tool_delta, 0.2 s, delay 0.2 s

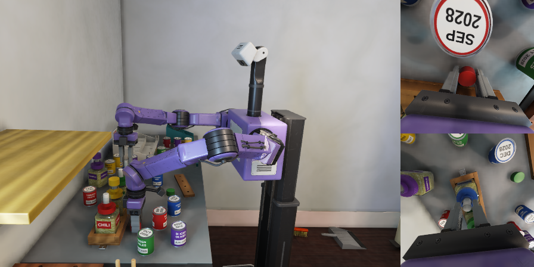R -315 461 1220, 0 100 0, 100 0 -6, 27. L -210 611 935, 0 100 0, 1 0 -100, 39. Base. Camera 627, 1 26 97, 100 -4 0

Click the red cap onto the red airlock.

R501500485 L500500478500500500490 B500500500
